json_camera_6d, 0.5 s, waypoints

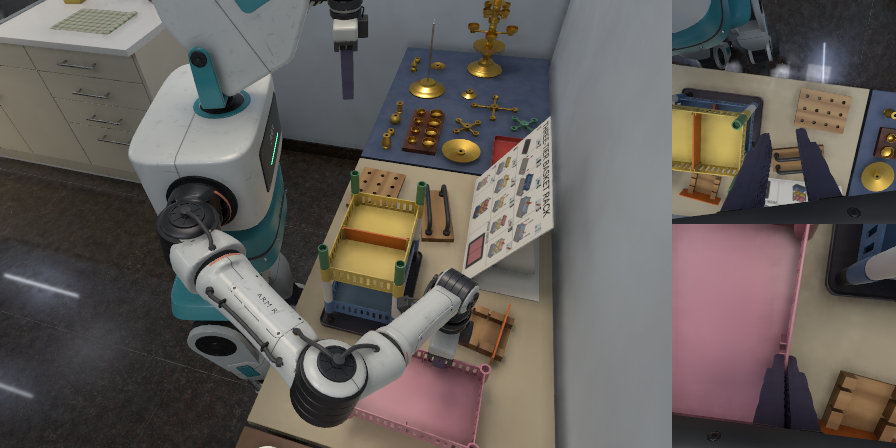R 219 289 941, 6 68 73, 35 -70 62, 2. L 28 -307 1007, 5 68 73, 3 -73 68, 30. Base. Camera 969, -5 -68 -73
{"right": {"position": [0.219, 0.289, 0.941], "rotation": [-0.935, -0.216, 0.281, 0.349, -0.701, 0.622], "gripper": 0.002}, "left": {"position": [0.028, -0.307, 1.007], "rotation": [-0.998, 0.012, 0.060, 0.032, -0.731, 0.682], "gripper": 0.030}, "base": [0.000, 0.000, 0.000]}

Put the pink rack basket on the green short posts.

{"right": {"position": [0.210, 0.161, 0.806], "rotation": [-0.935, -0.217, 0.280, 0.349, -0.698, 0.625], "gripper": 0.000}, "left": {"position": [0.028, -0.307, 1.007], "rotation": [-0.998, 0.012, 0.060, 0.032, -0.731, 0.682], "gripper": 0.030}, "base": [0.000, 0.000, 0.000]}
